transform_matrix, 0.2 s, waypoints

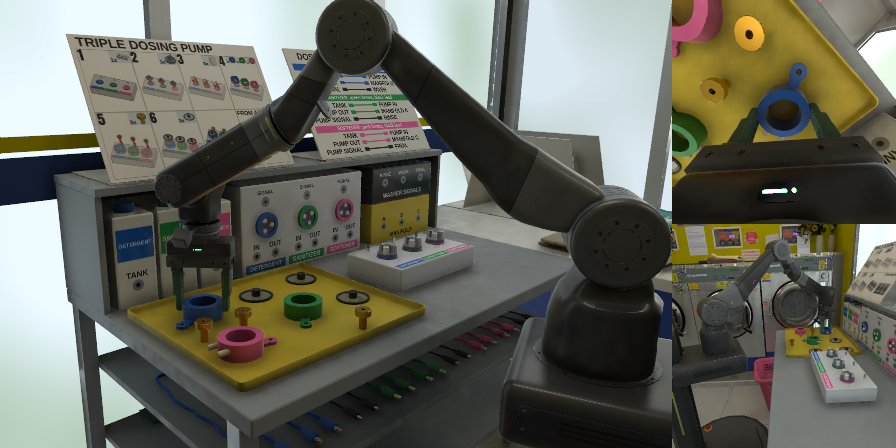R 703 51 33, 0 0 -100, 92 40 0, 71. Base. Camera 93 826 418, 40 -88 -24, -91 -42 1
matrix: -0.395 0.919 0.002 0.703 0.919 0.395 0.003 0.051 0.002 0.003 -1.000 0.033; gripper: 0.071
base: 0.000 0.000 0.000

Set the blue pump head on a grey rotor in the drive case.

matrix: -0.355 0.935 0.002 0.697 0.935 0.355 0.003 0.043 0.002 0.002 -1.000 0.054; gripper: 0.059
